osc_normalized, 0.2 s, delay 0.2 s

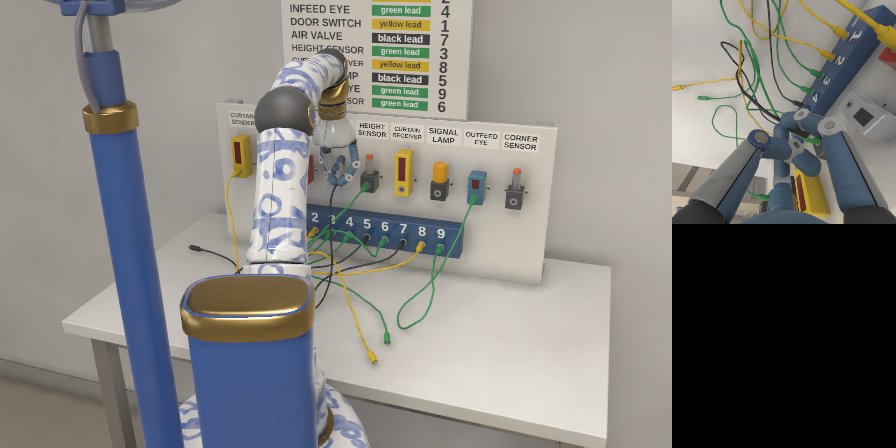R 600 -86 253, 7 -4 -100, 90 -43 8, 13, tips 0 28 100, 7 0 142, -8 0 142. Base. Camera -794 -107 781, 91 2 -41, 1 -100 -2

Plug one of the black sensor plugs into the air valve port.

[0.104, 0.076, -0.063, -0.008, 0.006, 0.037, 0.83, 0.000, 0.000, 0.000, 0.000, 0.000, 0.000, 0.000, 0.000, 0.000, 0.000, 0.000, 0.000]
